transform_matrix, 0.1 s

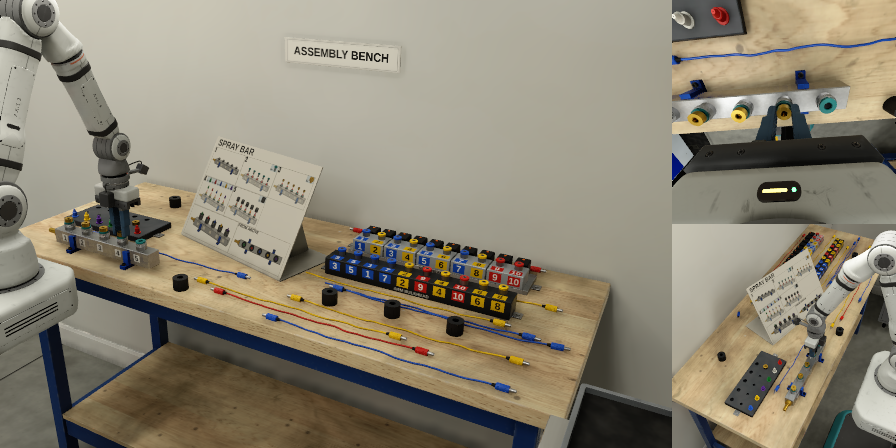R 406 6 87, -1 0 -100, -1 -100 0, 20. Base. Camera -716 -1198 741, 82 43 -38, 47 -88 1
matrix: 1.000 -0.015 -0.008 0.406 -0.015 -1.000 -0.002 0.006 -0.008 0.002 -1.000 0.087; gripper: 0.020
base: 0.000 0.000 0.000

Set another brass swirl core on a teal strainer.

matrix: 1.000 -0.015 -0.008 0.406 -0.015 -1.000 -0.002 0.006 -0.008 0.002 -1.000 0.086; gripper: 0.031
